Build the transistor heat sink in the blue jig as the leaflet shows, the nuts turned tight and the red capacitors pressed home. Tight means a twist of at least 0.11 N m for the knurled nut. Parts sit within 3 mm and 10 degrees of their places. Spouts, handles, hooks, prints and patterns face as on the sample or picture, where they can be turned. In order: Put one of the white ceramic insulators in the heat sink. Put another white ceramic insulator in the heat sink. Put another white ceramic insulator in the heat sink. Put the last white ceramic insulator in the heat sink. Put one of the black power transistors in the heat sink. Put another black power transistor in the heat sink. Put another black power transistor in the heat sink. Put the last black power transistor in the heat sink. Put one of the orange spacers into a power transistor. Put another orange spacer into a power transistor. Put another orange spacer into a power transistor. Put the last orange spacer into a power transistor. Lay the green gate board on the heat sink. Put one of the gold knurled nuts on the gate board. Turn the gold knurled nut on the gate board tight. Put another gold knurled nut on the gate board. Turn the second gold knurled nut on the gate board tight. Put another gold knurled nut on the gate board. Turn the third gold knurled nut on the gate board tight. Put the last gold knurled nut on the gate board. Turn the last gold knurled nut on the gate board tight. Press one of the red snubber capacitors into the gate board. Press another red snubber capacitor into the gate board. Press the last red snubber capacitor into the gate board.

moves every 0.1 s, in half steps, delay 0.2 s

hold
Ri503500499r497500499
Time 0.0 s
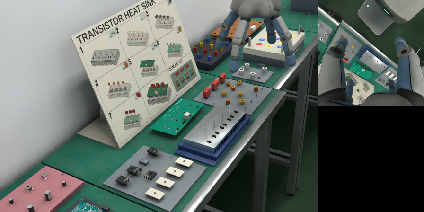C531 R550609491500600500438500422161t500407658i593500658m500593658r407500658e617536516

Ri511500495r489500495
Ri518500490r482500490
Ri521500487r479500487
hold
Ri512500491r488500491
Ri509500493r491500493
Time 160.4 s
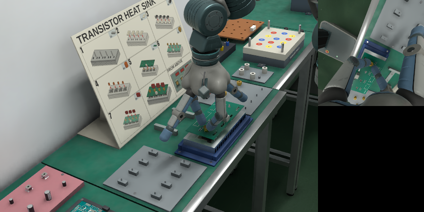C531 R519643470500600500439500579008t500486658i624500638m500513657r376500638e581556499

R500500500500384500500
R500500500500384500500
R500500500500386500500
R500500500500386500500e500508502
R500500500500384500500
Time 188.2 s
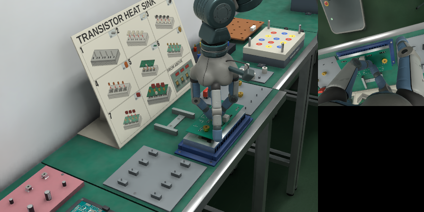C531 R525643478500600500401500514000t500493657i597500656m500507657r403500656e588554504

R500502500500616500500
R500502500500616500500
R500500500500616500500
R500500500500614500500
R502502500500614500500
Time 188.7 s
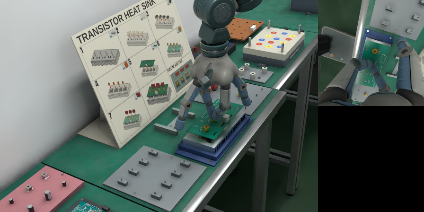C531 R525643478500600500463500593000t500493657i597500656m500507657r403500656e588554504

R502502500500616500500
R502502500500616500500e502502502
R502500500500616500500
R502500500500590500500t500506496i503500499m500490494r497500499
R500500498500546500500t500501498i513500493m500496497r487500493
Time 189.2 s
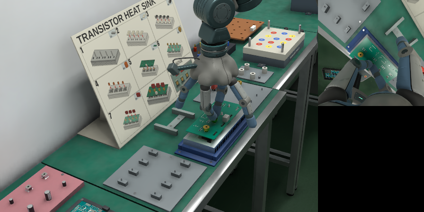C531 R525643478500600500562500579000t500493657i597500656m500507657r403500656e588554504

Rt500496500i515500491m500504500r481500489
Rt500494501i520500486m500506501r477500484
Ri516500488r485500489
Ri511500491r491500492
Ri506500495
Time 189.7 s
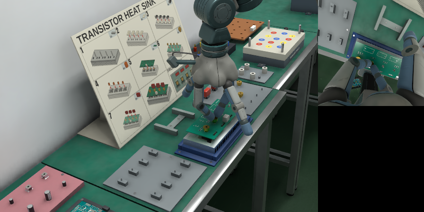C531 R525643478500600500583500556005t500488657i616500645m500511657r382500643e588554504

hold
hold
R500500502500454500500
R500500500500406500500
R500500500500386500500
R500500500500386500500
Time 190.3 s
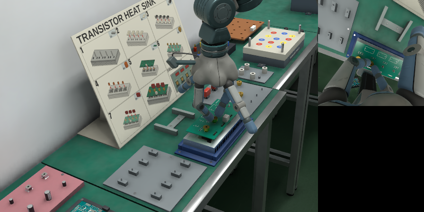C531 R525643478500600500581500559008t500486658i624500638m500513658r376500638e588554504

R500500502500384500500
R500500500500384500500
R500500500500384500500
R500500500500386500500e500510502
R500500500500386500500
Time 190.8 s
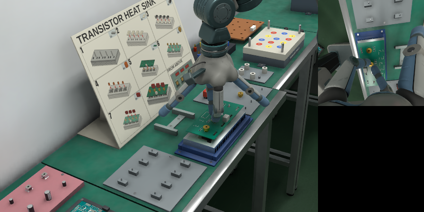C531 R525643478500600500481500598008t500486658i624500638m500513658r376500638e588554504

R502498500500384500500
R500498500500384500500
R500500500500386500500
R500500500500386500500
R500500500500384500500
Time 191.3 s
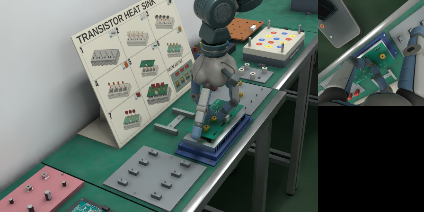C531 R525643478500600500406500533008t500486658i624500638m500513658r376500638e588555505

R500500500500384500500
R500500500502384500500
R500500500502384500500
R502500500500386500500
R502500500500386500500
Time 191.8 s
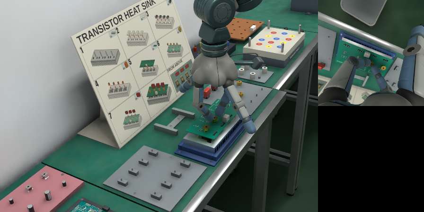C531 R525643478500600500418500443008t500486658i624500638m500513658r376500638e588555504

R500500500500386500500
R498500500500384500500
R500500500500384500500
R500500500500384500500
R500500500500386500500e502506502
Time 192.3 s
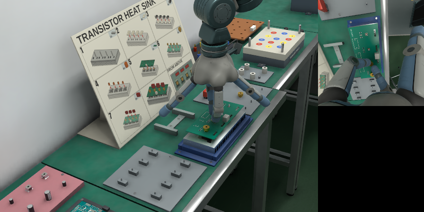C531 R525643478500600500518500402008t500486658i624500638m500513658r376500638e588554504

R500500500500386500500
R502500502500384500500t500505500m500494500
R500500500500384500500
R500500500500392500500t500505500m500494500
R500500500500432500500t500502499m500497498
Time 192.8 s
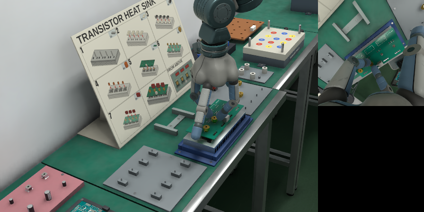C531 R525643478500600500594500467006t500487658i624500638m500512658r376500638e588555504

R500502500500474500500t500505498i499500501m500492496r501500501
Rt500508496i495500504m500488493r504500504
Rt500509496i493500506m500486493r507500506
Ri493500506r507500506
R500502500500526500500i493500505r507500505
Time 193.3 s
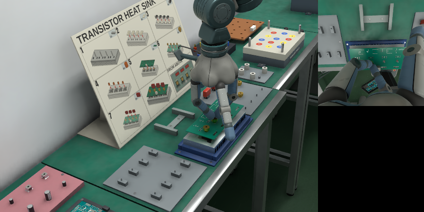C531 R525643478500600500598500518000t500492657i623500639m500508657r377500640e588555504

R500502500500570500500t500508495i493500505r507500505
R500502500500604500500i493500505r507500505
R500502500500616500500i493500505r507500505
R500502500500618500500i493500505r507500505
R500502500502618500500i493500504r506500503e500506500
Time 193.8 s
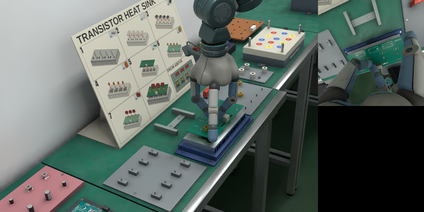C531 R525643478500600500597500476000t500492658i612500648m500507658r388500648e588555504

R500502502502616500500r502500501
R500502502500616502500r501500500
R500502500500618500500i496500502r504500502
R498502500500618500500i495500502
R498502500500616500500r505500502
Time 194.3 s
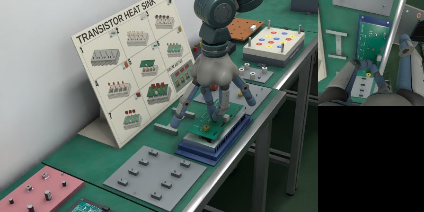C531 R525643478500600500528500404000t500492657i603500653m500507658r395500652e589555504

R500502502500616500500i496500502r504500502
R500502502500616500500r504500502
R500502502500616500500
R500502502500616500500
R500502502500616500500e498506500
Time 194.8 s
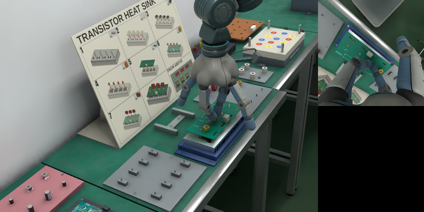C531 R525643478500600500430500428000t500492657i598500656m500507658r401500655e588554504

R500502502500616500500
R502502502500614500500
R502502500500614498500
R502502500500616500500
R502502500500616500500
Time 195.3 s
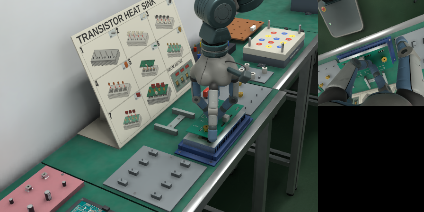C531 R525643478499600500401499515000t500492657i597500656m500507658r403500656e588555504

R502502500500616500500
R502502500500614500500
R502502500500614500500
R502502500500616500500e500506502
R502502500498616500500
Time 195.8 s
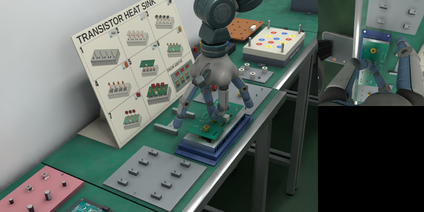C531 R525643478500600501473499596000t500492657i597500656m500507658r403500656e588554504

R502502500498616500500
R500502500500614500500
R500502498500590500500t500507496i503500498m500489493r497500498
R500502498500546500500t500502498i513500493m500496496r487500493
Rt500497500i519500488m500504499r482500489
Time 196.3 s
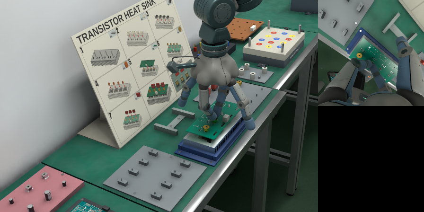C531 R525643479500600500570500572000t500492657i597500656m500507658r403500656e588554504

R500500500t500495500i523500484m500506500r481500488
Rt500495501m500506501r486500490
Ri508500493r489500491
Ri504500497
hold
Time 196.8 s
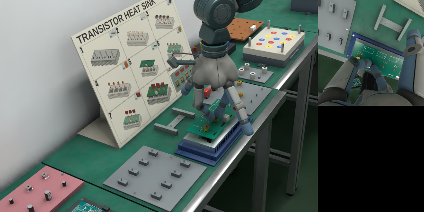C531 R525643478500600500583500556005t500487657i620500641m500512657r382500643e588554504

Rr499500499
hold
hold
R500500500500454500500
R500500500500408500500
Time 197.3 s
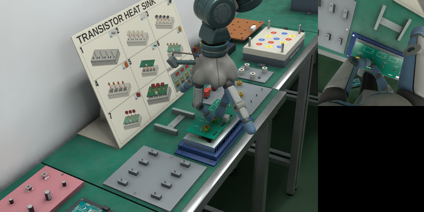C531 R525643478500600500583500557008t500486657i624500638m500514658r376500638e588554504

R500500500500386500500
R500500500500386500500
R500500500500384500500
R500500500500384500500
R500500500500384500500
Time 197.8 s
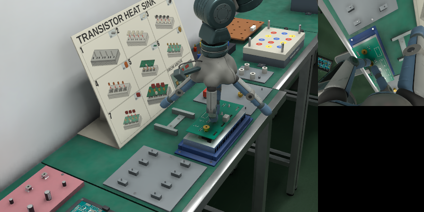C531 R525643478500600500513500599008t500486657i624500638m500514658r376500638e588554504

R500500500500386500500
R500500498500386500500e502508502
R500500498500384498500
R500500500500384498500
R500500500500386500500
